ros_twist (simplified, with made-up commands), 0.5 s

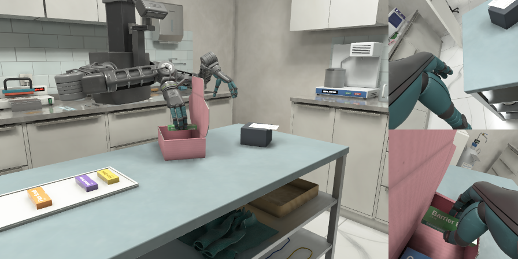R 548 -321 112, 14 11 -98, 64 -77 0, 30, tips 15 25 124, 21 70 126, 4 71 125, -12 70 122. L 489 249 155, 0 0 -100, -100 0 0, 96, tips 15 12 123, 21 -106 124, 4 -106 125, -13 -107 122. Base. Camera 1095 -1265 356, -45 86 -24, 89 46 -1

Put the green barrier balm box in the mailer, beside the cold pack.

right_twist: {linear: {x: 0.003, y: 0.000, z: -0.132}, angular: {x: 0.00, y: 0.00, z: -0.02}}
right_gripper: {position: 0.015}
right_thumb: {thumb_x: 0.002, thumb_y: -0.001, thumb_z: 0.000}
right_index: {index_x: 0.000, index_y: 0.000, index_z: 0.000}
right_middle: {middle_x: 0.000, middle_y: 0.000, middle_z: 0.000}
right_ring: {ring_x: 0.000, ring_y: 0.000, ring_z: 0.000}
left_twist: {linear: {x: 0.000, y: 0.000, z: 0.000}, angular: {x: 0.00, y: 0.00, z: 0.00}}
left_gripper: {position: 0.096}
left_thumb: {thumb_x: 0.000, thumb_y: 0.000, thumb_z: 0.000}
left_index: {index_x: 0.000, index_y: 0.000, index_z: 0.000}
left_middle: {middle_x: 0.000, middle_y: 0.000, middle_z: 0.000}
left_ring: {ring_x: 0.000, ring_y: 0.000, ring_z: 0.000}
cmd_vel: {linear: {x: 0.000, y: 0.000}, angular: {z: 0.000}}
